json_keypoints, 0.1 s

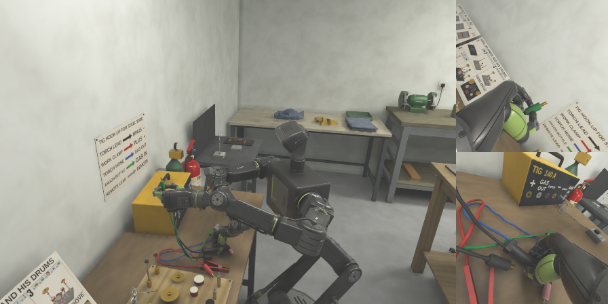R 408 35 20, 23 5 -97, 20 -98 0, 14, tips 16 32 124, 21 61 125, 4 60 125, -13 59 122, -27 59 109. L 636 137 425, 38 -92 -5, -92 -38 1, 1, tips 17 -34 107, 19 -56 109, 7 -45 62, -10 -43 56, -22 -42 51. Base. Camera 706 1107 947, -28 -88 -38, -95 30 1
{"right": {"points": [380.4, 28.7, 136.2, 404.6, 51.2, 19.6, 411.5, 18.4, 19.5], "thumb": [16.4, 32.4, 123.9], "index": [20.8, 61.4, 125.2], "middle": [3.7, 60.4, 124.7], "ring": [-12.5, 59.3, 122.1], "little": [-27.5, 58.8, 109.4]}, "left": {"points": [589.7, 247.3, 431.4, 625.6, 132.5, 424.9, 645.5, 140.7, 424.7], "thumb": [17.4, -33.8, 106.5], "index": [18.5, -55.7, 109.0], "middle": [6.5, -44.8, 62.2], "ring": [-10.5, -42.9, 55.7], "little": [-21.9, -41.8, 50.9]}, "base": [0.0, 0.0, 0.000]}

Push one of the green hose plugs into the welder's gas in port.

{"right": {"points": [380.4, 28.6, 136.2, 406.1, 44.5, 19.7, 410.1, 24.8, 19.6], "thumb": [19.0, 64.1, 109.8], "index": [20.0, 42.5, 117.3], "middle": [4.1, 52.9, 121.8], "ring": [-11.9, 53.4, 120.2], "little": [-27.4, 58.8, 109.4]}, "left": {"points": [589.4, 247.3, 432.0, 626.1, 132.8, 425.2, 644.5, 140.5, 425.1], "thumb": [19.3, -53.9, 92.1], "index": [24.7, -30.1, 88.2], "middle": [6.6, -44.6, 62.9], "ring": [-10.7, -43.2, 55.5], "little": [-21.1, -40.9, 51.1]}, "base": [0.0, 0.1, 0.001]}
